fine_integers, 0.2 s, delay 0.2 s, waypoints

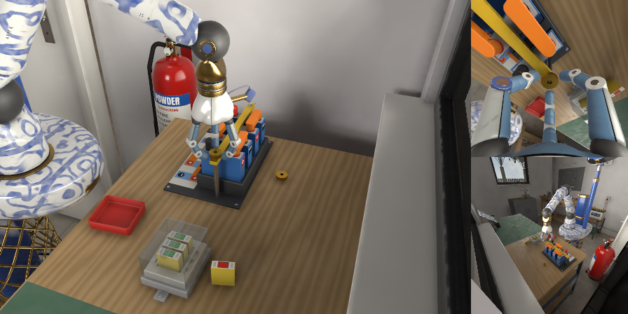R 533 101 143, 0 0 -100, 32 -95 0, 37, tips 0 -27 147, 23 13 146, -22 13 147. Base. Camera 825 -586 692, -26 75 -61, 94 33 0
53322,10147,14282,30990,5106,32,3738,0,-2702,14662,2342,1329,14612,-2239,1348,14652,0,0,0

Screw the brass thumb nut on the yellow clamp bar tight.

53348,10157,14206,25054,18957,17,3849,0,-2735,14672,2424,1375,14614,-2285,1383,14666,1,7,0
